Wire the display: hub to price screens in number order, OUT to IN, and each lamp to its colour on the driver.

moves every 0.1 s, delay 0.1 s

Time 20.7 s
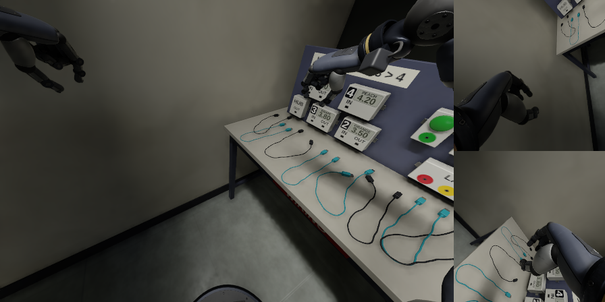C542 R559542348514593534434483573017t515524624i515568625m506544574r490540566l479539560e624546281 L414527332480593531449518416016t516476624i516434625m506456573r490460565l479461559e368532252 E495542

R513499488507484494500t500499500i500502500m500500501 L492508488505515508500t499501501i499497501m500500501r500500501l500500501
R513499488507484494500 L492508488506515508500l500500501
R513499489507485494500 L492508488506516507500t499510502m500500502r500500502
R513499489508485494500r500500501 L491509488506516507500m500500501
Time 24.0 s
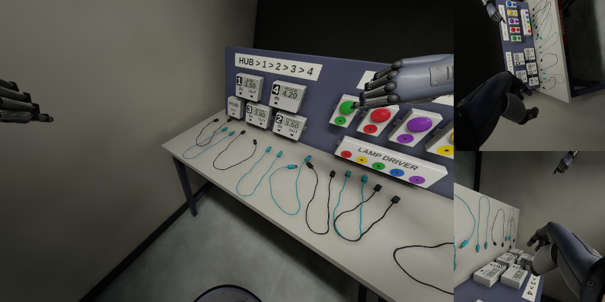C542 R580540332493566574400500491018t515524624i516570625m506544575r490540566l479539559e637553246 L401540315493567574400500491017t515476624i515431626m506456574r490460566l478461560e360553222 E495542

B542497419
B542497419
B541497421
R501500500 B539497424
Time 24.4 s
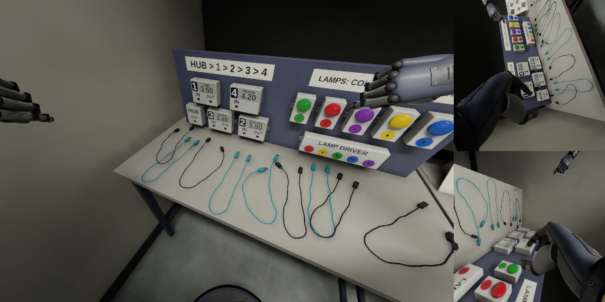C542 R580540331493567574400500491018t515524624i516570625m506544575r490540566l479539559e637553246 L401540315493567574400500491017t515476624i515431626m506456574r490460566l478461560e360553222 E495542

B537497429
B534497434
B531498440
L500499498 B528498447
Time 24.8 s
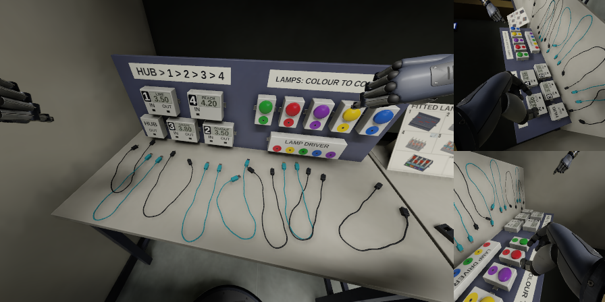C542 R580540331493567574400500491018t515524624i516570625m506544575r490540566l479539559e637553246 L401540315493567574400500491017t515476624i515431626m506456574r490460566l478461560e360553221 E495542

B524498455
R499499500 B520498462
B516499471
B511499479
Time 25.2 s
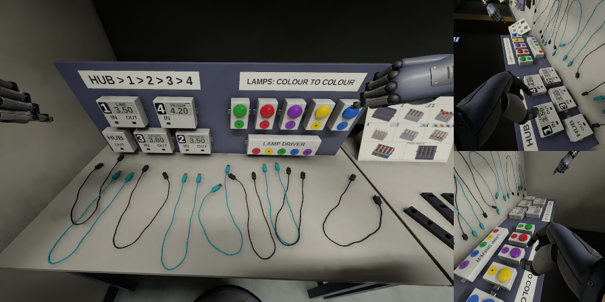C542 R580540332493567574400500491018t515524624i516570625m506544575r490540566l479539559e637553246 L401540315493567574400500491017t515476624i515431626m506456574r490460566l478461560e360553221 E495542

L499500498 B506499488
R499499499
hold
R499500499
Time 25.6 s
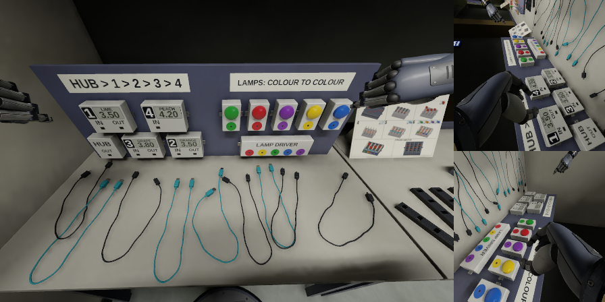C542 R580540332493567574400500491018t515524624i516570625m506544575r490540566l479539559e637553246 L401540315493567574400500491017t515476624i515431626m506456574r490460566l478461560e360553221 E495542

L500500500
L500500500
hold
hold
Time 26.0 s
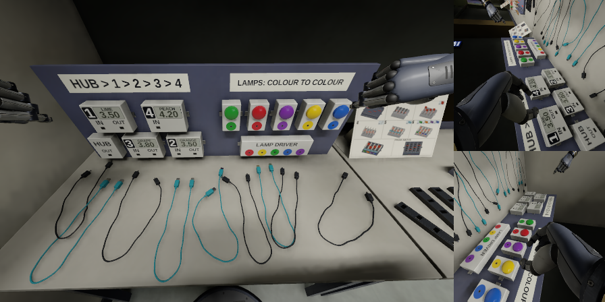C542 R580540332493567574400500491018t515524624i516570625m506544575r490540566l479539559e637553246 L401540315493567574400500491017t515476624i515431626m506456574r490460566l478461560e360553221 E495542

B500500500
E507509
E518522
E524529
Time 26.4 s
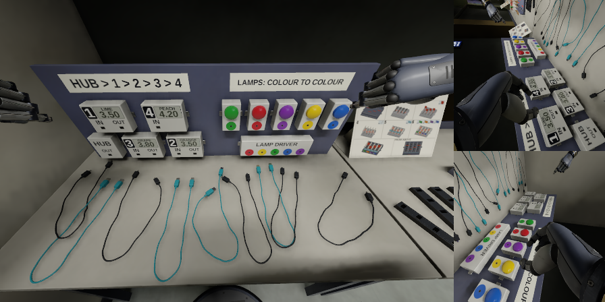C542 R580539331494566574400500491018t515524624i516570625m506544575r490540566l479539559e637553246 L401539316494567574400500491017t515476624i515431626m506456574r490460566l478461560e360553222 E495542

E519523
hold
hold
hold
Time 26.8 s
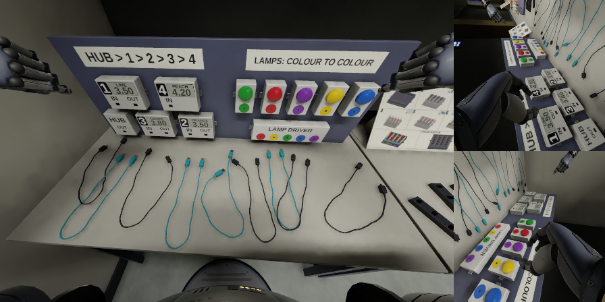C548 R589537326500566575400500500018t515524624i516570625m506544575r490540566l479539559e638550236 L409537324500567575400500500017t515476624i515431626m506456574r490460566l478461560e360551234 E500548

hold
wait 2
R497508503
R493518506
R488529510500501500500
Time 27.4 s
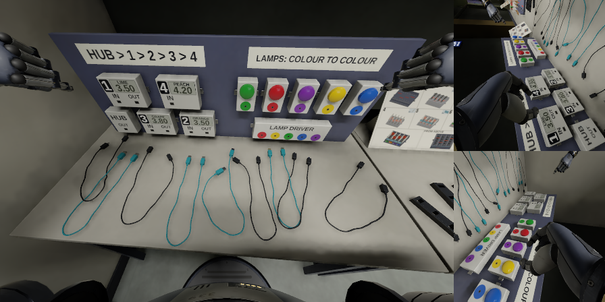C548 R589538326500567575400500500018t515524624i516570625m506544575r490540566l479539559e638550235 L409537325500567575400500500017t515476624i515431626m506456574r490460566l478461560e360551235 E500548

R484538513
R482544515500502500500
R482546516500502500500
R481547516500502500500
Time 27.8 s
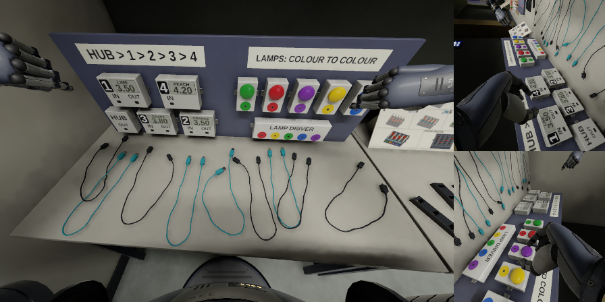C548 R582554331502567574400500502018t515524624i516570625m506544575r490540566l479539559e638551233 L409537325500567575400500500017t515476624i515431626m506456574r490460566l478461560e360551235 E500548

R481547516500502500500
R481547516500503500500
R481547516501503500500
R481547516501502500500
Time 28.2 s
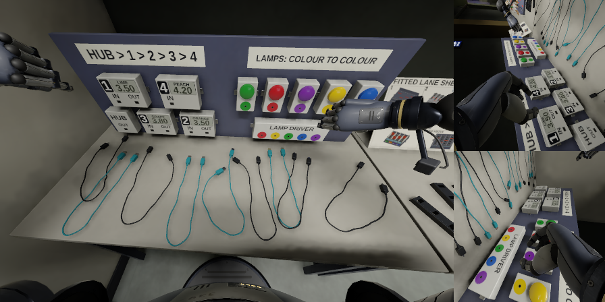C548 R574574338504567574400500506018t515524624i516570625m506544575r490540566l479539559e638552238 L409537325500567575400500500017t515476624i515431626m506456574r490460566l478461560e360551235 E500548

R481547516500502500500
R481547516500502500500
R481547516500502500500
R483545515500502500500e493515526
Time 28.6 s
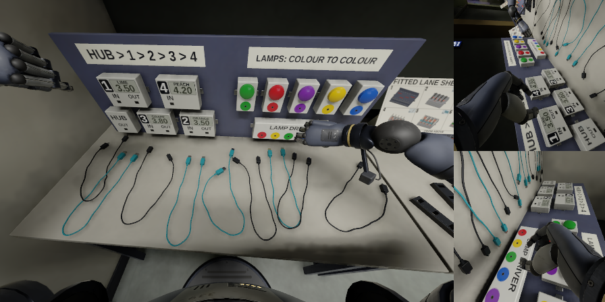C548 R566595345507567574400500509018t515524624i516570625m506544575r490540566l479539559e637558248 L409537325500567575400500500017t515476624i515431626m506456574r490460566l478461560e360551235 E500548

R486541513500502500500
R491533510
R496525507
R499512503
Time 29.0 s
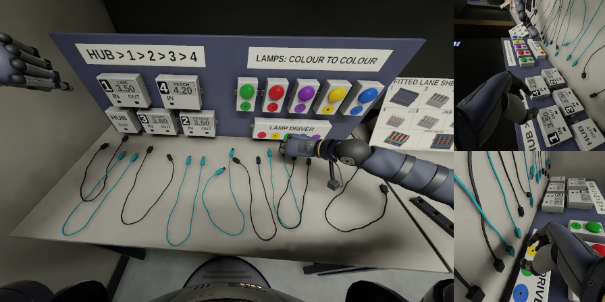C548 R560613351508567574401500511018t515524624i516570625m506544575r490540566l479539559e633565258 L409537325500567575400500500017t515476624i515431626m506456574r490460566l478461560e360551235 E500548

R500503501
hold
hold
R501503502
R501508505
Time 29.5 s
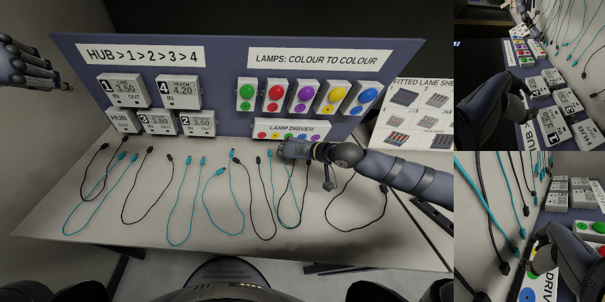C548 R559616352508567574401500511018t515524624i516570625m506544575r490540566l479539559e633566259 L409537325500567575400500500017t515476624i515431626m506456574r490460566l478461560e360551235 E500548

R501512506
R501513506t500503500i500498500
R500512504t500504500i500497500
R500511502
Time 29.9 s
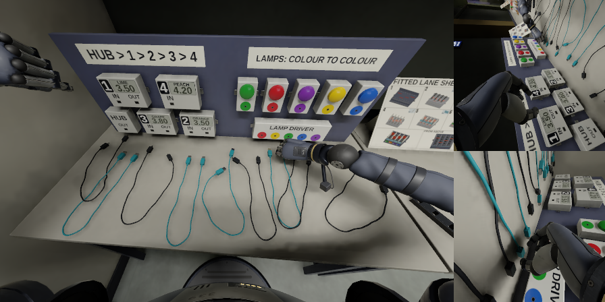C548 R560620354508567574401500511017t515524624i516569625m506544575r490540566l479539559e632568261 L409537325500567575400500500017t515476624i515431626m506456574r490460566l478461560e360551235 E500548

R500507500t500503500i500497500
Rt500503500i500497500
Ri500497500
Rt500503500i500497500
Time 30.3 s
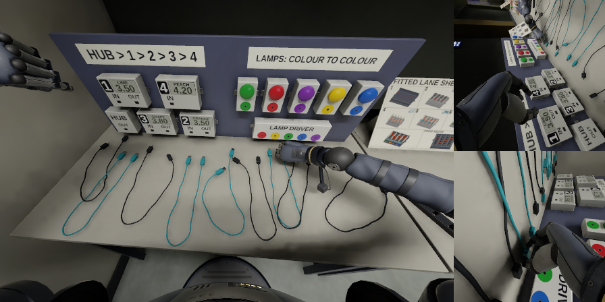C548 R560624355508567574401500511011t515529624i516566625m506544575r490540566l479539559e631569261 L409537325500567575400500500017t515476624i515431626m506456574r490460566l478461560e360551235 E500548

Rt500503500i500497500
Rt500503500i500496500
Rt500503500i500496500
Rt500503500i500496500
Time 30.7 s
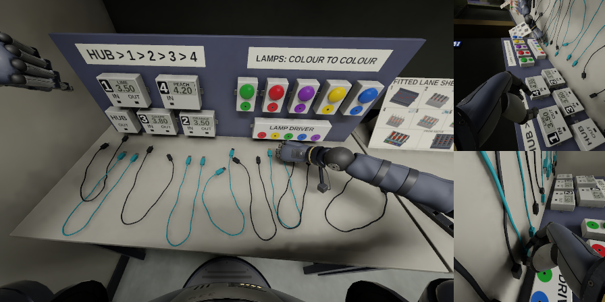C548 R560623355508567574401500511006t515532624i516563625m506544575r490540566l479539559e631569261 L409537325500567575400500500017t515476624i515431626m506456574r490460566l478461560e360551235 E500548

Rt500504499i500496499m500500499r500500499
Rt501511496i502490496m500500497r500500497l500500498
Rt501516494i502485494
Rm500500497r500500497l501500497
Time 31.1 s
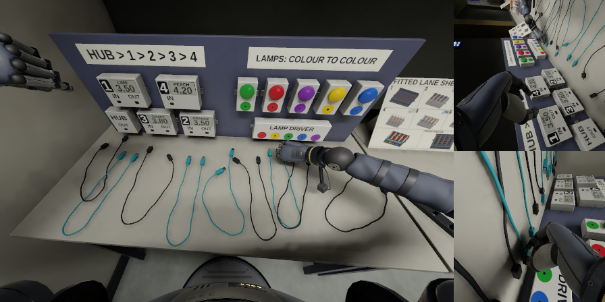C548 R560623355508567574401500511004t515533624i516561625m506544573r490540565l479539559e631569261 L409537325500567575400500500017t515476624i515431626m506456574r490460566l478461560e360551235 E500548

Rt501515495i502485495m500500497r500500497
Rm500500497r500500497l501501498
R501498500m500500497r500500497l500500498 L502501500
R501491500 L509504501
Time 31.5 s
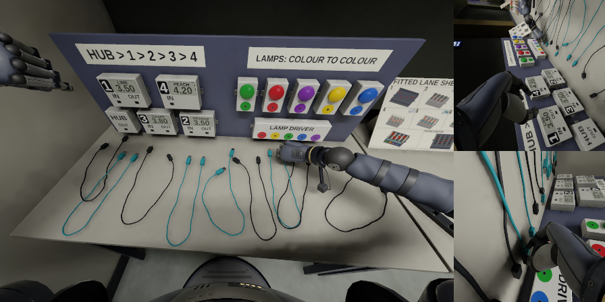C548 R560623355508567574401500511003t515534624i516560625m506544570r490540562l479539556e631569261 L409537325500567575400500500017t515476624i515431626m506456574r490460566l478461560e360551235 E500548

R502481498m500500497r500501497l500500498 L518508502
R506470494 L530514504
R512461489m500500497r500501498l500501498 L540518505
R517457484500499500500 L545520505500502500500
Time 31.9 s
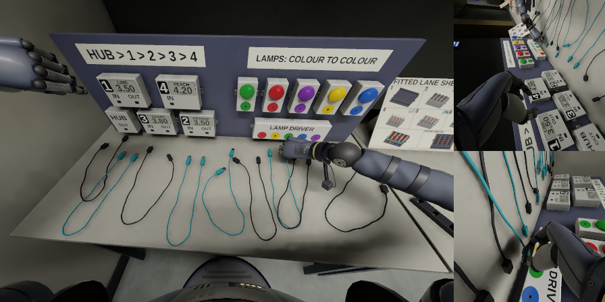C548 R561616354508567574401500511003t515534624i516560625m506544567r490541559l479540553e633566259 L417541326500567574400500500017t515476624i515431626m506456574r490460566l478461560e361550236 E500548

R521458480m500500497r500501498 L547521505500503500500
R525464476500499500500 L548522505500503500500
R530471471500499500500m500501498l500501499 L548522506500503500500
R534480467500499500500r499501499 L548522506500504499500
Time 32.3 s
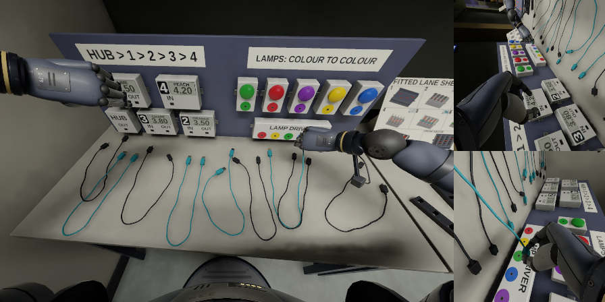C548 R570598345508567574401500510003t515534624i516560625m506544563r490541557l479540552e637557246 L437550328502567574400500503017t515476624i515431626m506456574r490460566l478461560e361548245 E500548

R536488465500499500500 L548522505501504499500e509492532
R538495465 L547522505501503500500
R538499464500499500500 L547521506500503500500
R538500464e490497449 L548522506500504500500
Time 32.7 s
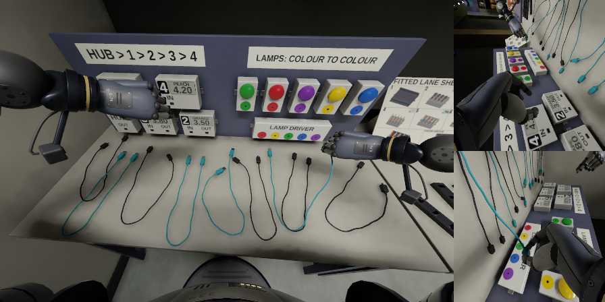C548 R585592330507566574400500509004t515534624i516560625m506545562r490542556l478541551e637548223 L458559331506567574400500508017t515476624i515431626m506456574r490460566l478461560e365545260 E500548

R537500464499499500500e487502455 L548522506500504500500
R536501466 L547522506500503500500
R533501469499499500500 L547522506500503500500
R526499476500499500500 L547520506501503499500
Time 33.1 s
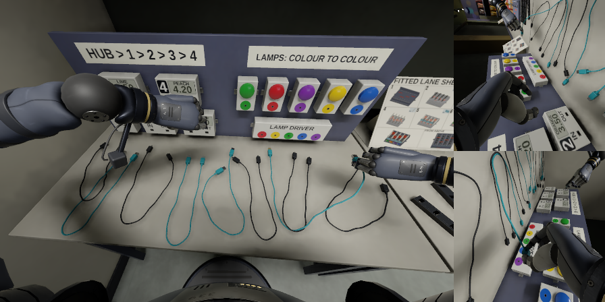C548 R601591315506567574400500508004t515534624i516560625m506545562r490542556l478541551e632547203 L479568334509567573401500513017t515476624i515431626m506456574r490460566l478461560e375543280 E500548

R518500483 L547522506501503499500e534506538
R509501491 L547522507500503500500
L547522507500504500500
R501501500 L547523506500504500500
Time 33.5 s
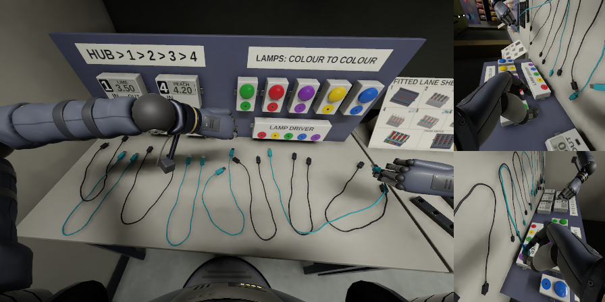C548 R609592307505566575400500507004t515534624i516560625m506545562r490542556l478541551e628548195 L500578337513567573402500518017t515476624i515431626m506456574r490460566l478461560e391546297 E500548

L547522506501503500500
L547521506501503500500
L547521506500503500500
L547522506500504499500
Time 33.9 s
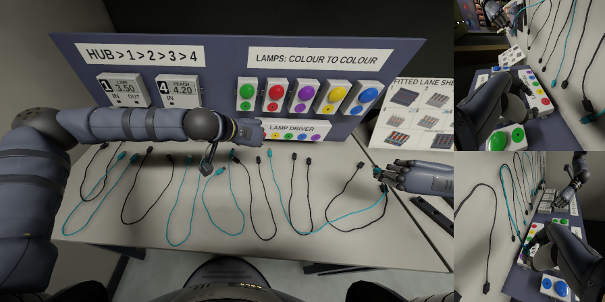C548 R610592307505567574400500507004t515534624i516560625m506545562r490542556l478541551e628548194 L520588339516567572403500522017t515476624i515431626m506456574r490460566l478461560e410553309 E500548

L547522506500504499500e545513512
L546522506501503500500
L547521506501503500500
L547522507500503500500
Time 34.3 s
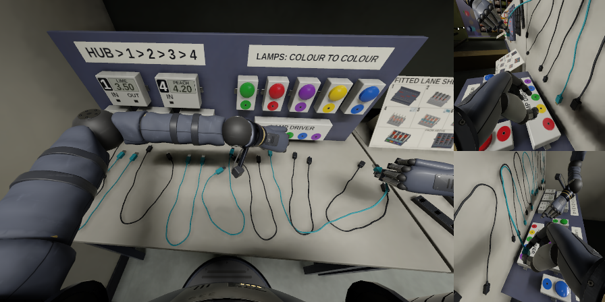C548 R610591307505567574400500507004t515534624i516560625m506545562r490542556l478541551e628548194 L541596342520567571404500527017t515476624i515431626m506456574r490460566l478461560e430558314 E500548

L546523507500503500500
L543524507e542521495
L538524507e539525492
L526522507e527522492
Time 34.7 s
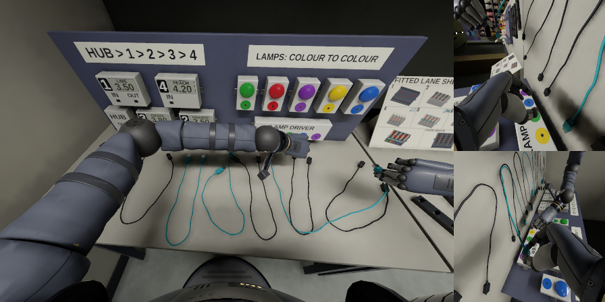C548 R610592307505567574400500507004t515534624i516560625m506545562r490542556l478541551e628548194 L562607344522567570405499531017t515476624i515431626m506456574r490460566l478461560e449566314 E500548

L514519506e516516494
L505511504e506507497
hold
hold
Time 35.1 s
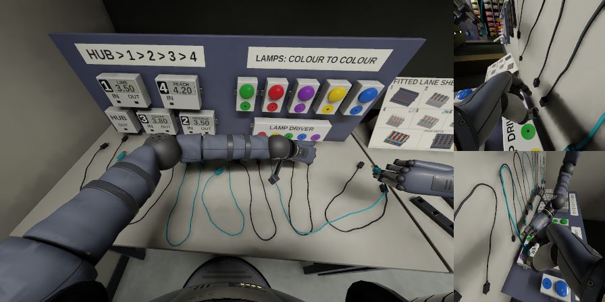C548 R610592307505567574400500507004t515534624i516560625m506545562r490542556l478541551e628548194 L570616346523567571405500531017t515476624i515431626m506456574r490460566l478461560e458573312 E500548

hold
L500504504
L501508506500501499500
L501511506e502511497
